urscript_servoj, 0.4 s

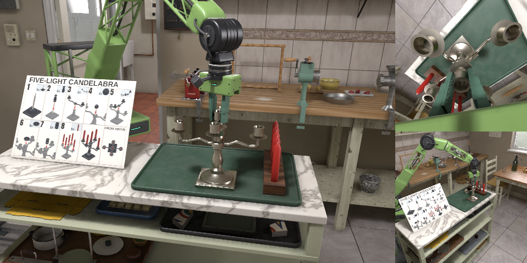R joints 0 34 87 0 58 -102, 902 -4 196, 0 0 -100, -98 -20 0, 29. Torso joints 572. Base. Camera 1585 -669 511, -71 61 -34, 65 76 1
servoj([0.0058, 0.5936, 1.5252, 0.0034, 1.0196, -1.7748])
rq_move(185)
set_torso([0.572])
set_base([0.000, 0.000, 0.0000])

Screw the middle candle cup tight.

servoj([0.0055, 0.5934, 1.5257, 0.0014, 1.0194, -1.1520])
rq_move(207)
